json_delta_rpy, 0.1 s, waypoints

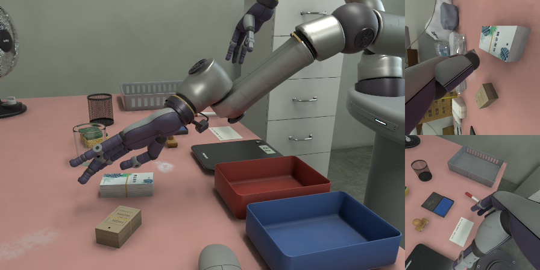R 530 -48 256, 25 39 -88, 27 -91 -33, 106, tips 16 -12 136, 28 115 137, 6 116 138, -18 116 134. L 793 433 68, 12 68 -72, -98 21 4, 38, tips 62 -101 75, 33 -159 105, 5 -152 127, -22 -162 104. Camera 714 1030 373, -7 -94 -33, -100 7 1

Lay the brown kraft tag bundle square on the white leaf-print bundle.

{"right": {"position": {"x": 0.0, "y": -0.1, "z": 0.0}}, "left": {"position": {"x": 11.4, "y": -1.2, "z": 1.2}, "rotation": {"roll": 5.1, "pitch": -2.6, "yaw": -0.3}, "grip": 0.37, "thumb": {"thumb_x": 1.0, "thumb_y": 0.0, "thumb_z": 0.0}, "index": {"index_x": 0.1, "index_y": 0.5, "index_z": 0.2}, "middle": {"middle_x": 0.0, "middle_y": -0.1, "middle_z": -0.5}, "ring": {"ring_x": 0.2, "ring_y": -0.4, "ring_z": 0.1}}}
